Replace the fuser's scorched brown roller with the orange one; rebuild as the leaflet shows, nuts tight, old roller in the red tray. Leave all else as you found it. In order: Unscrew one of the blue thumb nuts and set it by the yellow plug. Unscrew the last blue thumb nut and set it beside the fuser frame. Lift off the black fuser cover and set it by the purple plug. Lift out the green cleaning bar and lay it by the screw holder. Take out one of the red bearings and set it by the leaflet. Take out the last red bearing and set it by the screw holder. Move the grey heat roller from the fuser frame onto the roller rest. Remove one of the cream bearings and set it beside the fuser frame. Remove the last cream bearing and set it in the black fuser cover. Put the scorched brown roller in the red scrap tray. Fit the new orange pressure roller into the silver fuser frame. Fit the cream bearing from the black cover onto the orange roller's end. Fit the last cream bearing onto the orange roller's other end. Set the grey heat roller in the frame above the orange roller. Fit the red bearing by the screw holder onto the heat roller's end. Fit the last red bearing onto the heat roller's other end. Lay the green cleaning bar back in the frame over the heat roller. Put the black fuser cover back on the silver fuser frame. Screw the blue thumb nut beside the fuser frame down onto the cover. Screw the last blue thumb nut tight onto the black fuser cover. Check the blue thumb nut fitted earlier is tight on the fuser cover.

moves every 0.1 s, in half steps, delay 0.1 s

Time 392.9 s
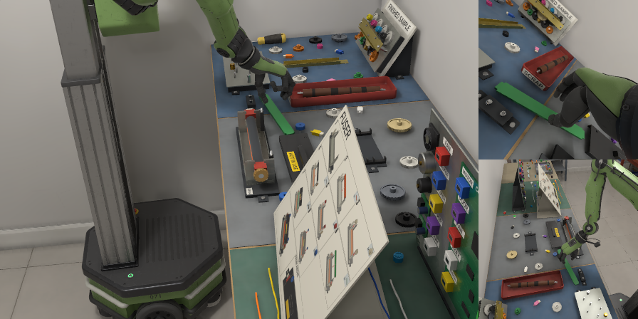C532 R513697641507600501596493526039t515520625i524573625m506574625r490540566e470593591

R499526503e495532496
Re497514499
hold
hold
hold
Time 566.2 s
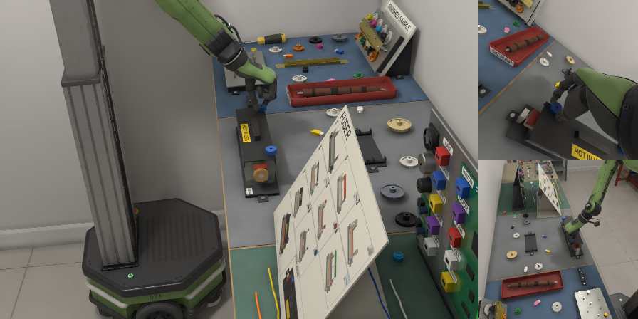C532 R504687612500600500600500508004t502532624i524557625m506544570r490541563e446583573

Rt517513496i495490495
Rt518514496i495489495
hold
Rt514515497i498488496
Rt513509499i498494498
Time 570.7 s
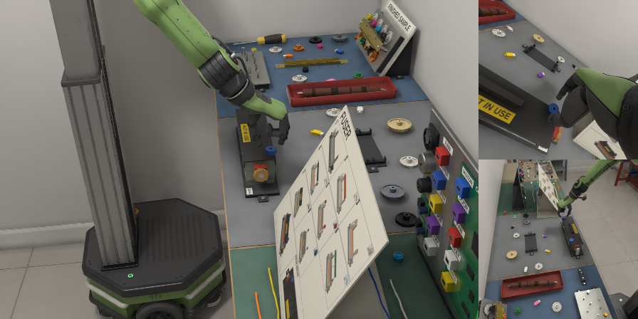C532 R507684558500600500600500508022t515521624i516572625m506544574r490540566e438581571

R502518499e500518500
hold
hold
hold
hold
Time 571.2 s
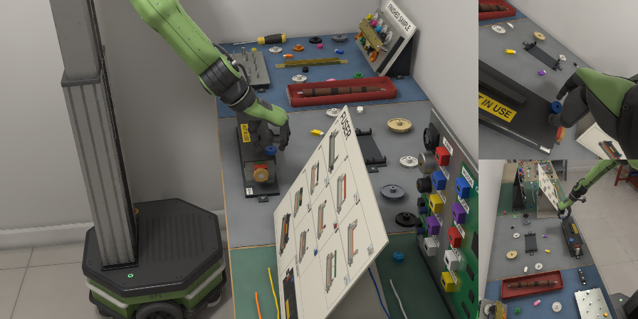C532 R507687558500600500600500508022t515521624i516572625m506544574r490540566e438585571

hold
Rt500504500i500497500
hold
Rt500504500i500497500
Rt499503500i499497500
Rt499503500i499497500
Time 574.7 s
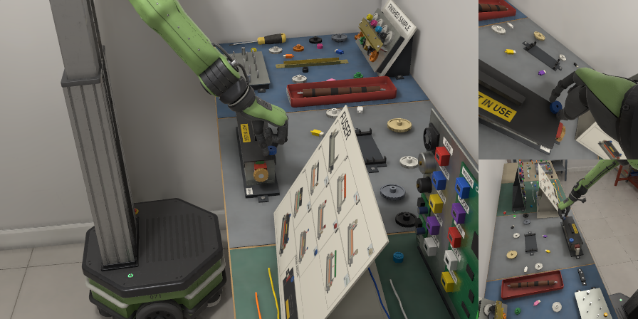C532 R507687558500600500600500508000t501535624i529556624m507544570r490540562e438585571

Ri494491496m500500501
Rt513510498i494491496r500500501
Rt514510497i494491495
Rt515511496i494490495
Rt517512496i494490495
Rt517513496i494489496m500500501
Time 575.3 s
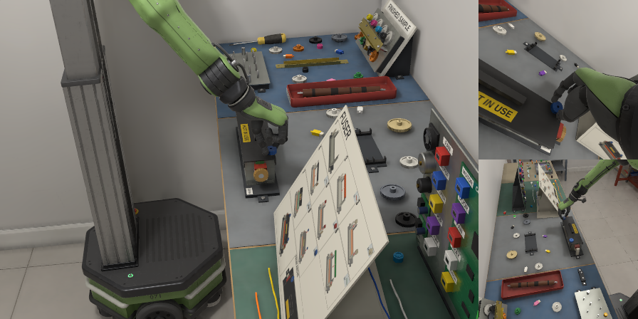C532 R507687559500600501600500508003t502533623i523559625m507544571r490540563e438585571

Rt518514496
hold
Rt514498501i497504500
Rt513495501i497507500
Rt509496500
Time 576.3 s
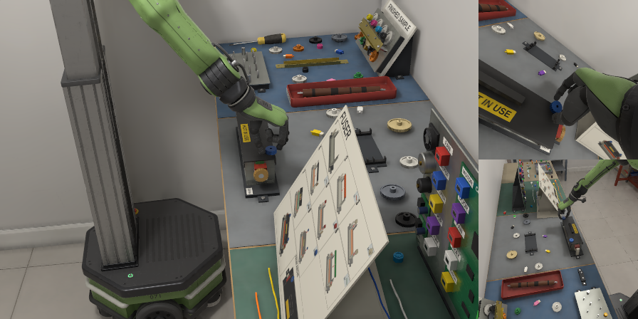C532 R507687558500600500600500508013t506527624i524566625m507544572r490540563e438585571

Rt505512499i498489498
Rt511515498i492485496
Rt513510499i493489496
Rt513509499
Ri495491496
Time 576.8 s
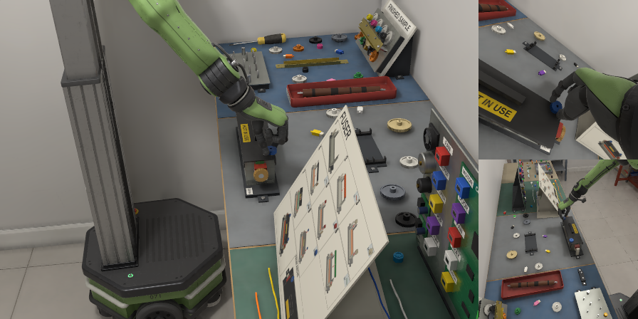C532 R507687558500600500600500508000t501535624i527557625m507544572r490540563e438585571

Rt514510498i495491496
Rt515511497i494491496
Rt516512496i494490495
Rt516513495i494489495
Ri495489495
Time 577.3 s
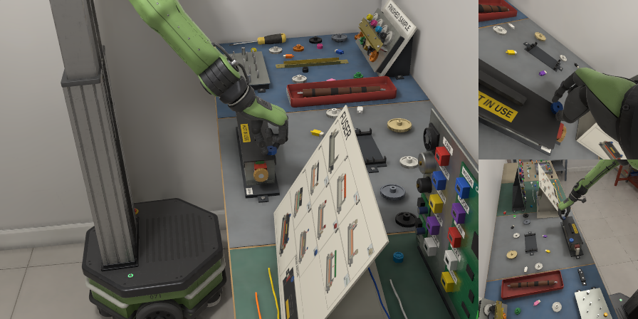C532 R507687559500600501600500508004t503532623i522559625m507544572r490540563e438585571

Rt517515496
Rt511515496i498489496
Rt507509498i498496498
R502500487t502497500i498505501
Rt502493500i498509501
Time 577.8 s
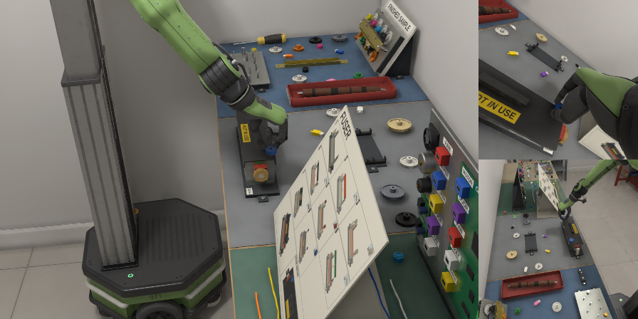C532 R507687560500600501600500509005t515532624i517560624m507544572r490540563e438585571

R502500487497502499500
Rt499496500
R500500500
Rt498499500i500501500
Rt500501500
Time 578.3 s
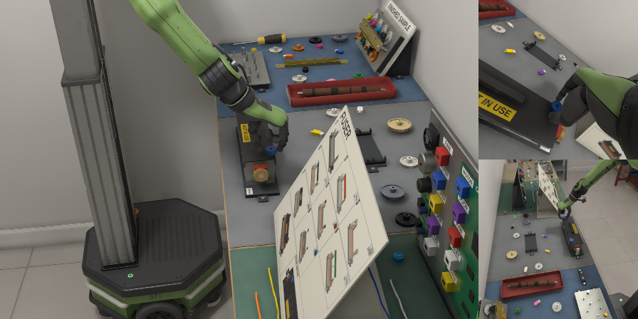C532 R507687558500600500600500508016t516525624i515568625m507544572r490540563e438585571

Rt500500501m500500502r500500502
Rt500500501r500500503
Rt500497500i500503500
Rt500494500i500505500
Ri500505500
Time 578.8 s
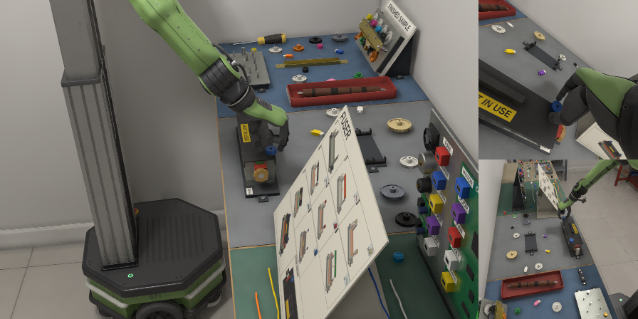C532 R507687558500600500600500508018t515524624i515570625m507544574r490540566e438585571

hold
hold
R502488499508496502500
R501470497519490506500t500499500i500501500
R499458494524486507500t500490500i500510500
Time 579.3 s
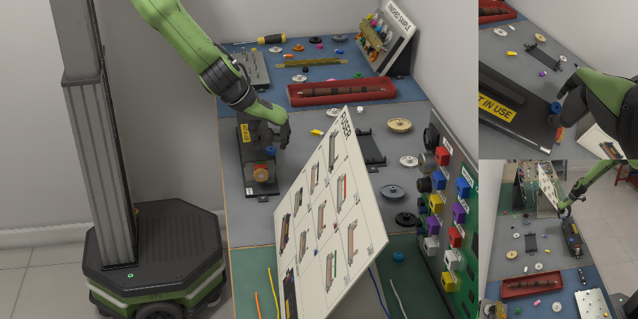C532 R507685558499600504599501510025t515519624i515574625m507544574r490540566e439584571

R494452489524486507500t500485500i500515500
R483448482523486505500
R473446476522488504500
R463446470521490505500
R457442467521490505500
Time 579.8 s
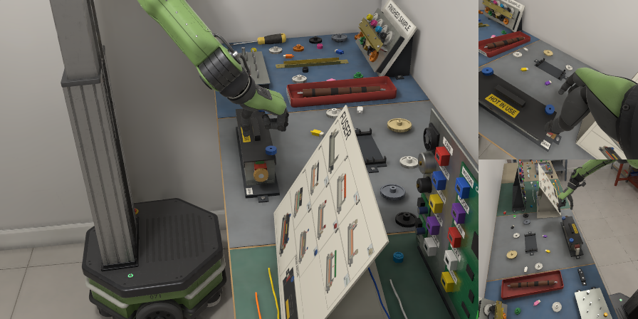C532 R503672554492596526597502523047t515505624i515589625m507544574r490540566e441582572

R451440465518490504500
R448440467516490505500
R453448471512494505500
R462460475506496503500
R476476486
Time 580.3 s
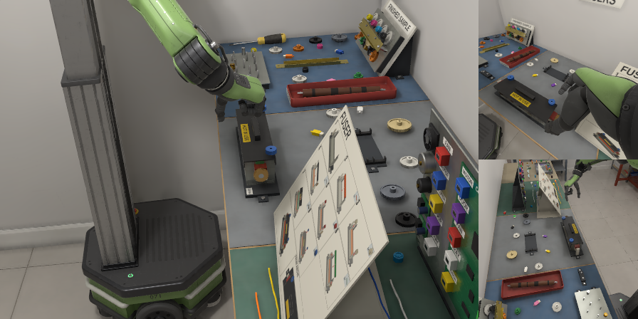C532 R491656545486592538595502530048t515504624i515589625m507544574r490540566e440583572

hold
hold
hold
R499498503500500500500
hold
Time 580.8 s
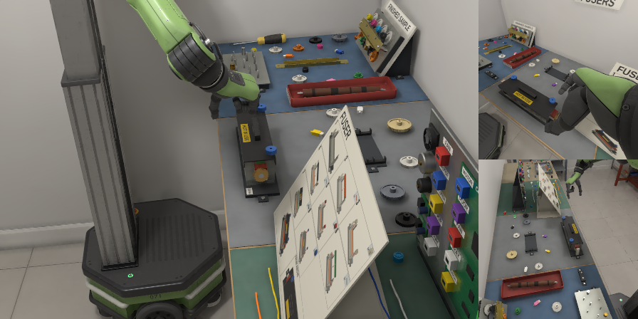C532 R489655544486591538595502531048t515504624i515589625m507544574r490540566e440583572

R500500500
hold
hold
hold
hold
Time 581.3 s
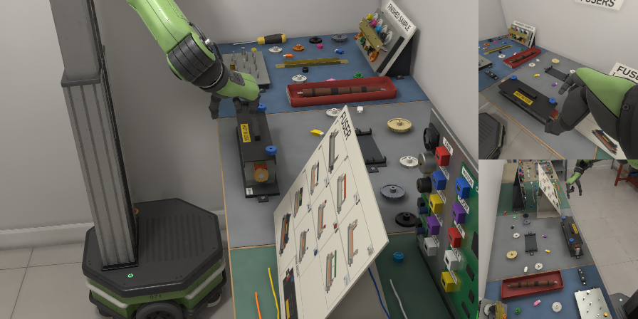C532 R489655544486591538595502531048t515504624i515589625m507544574r490540566e440583572

hold
hold
hold
hold
hold
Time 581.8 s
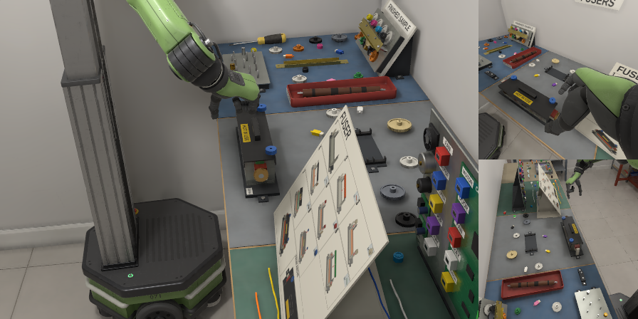C532 R489655544486591538595502531048t515504624i515589625m507544574r490540566e440583572

done
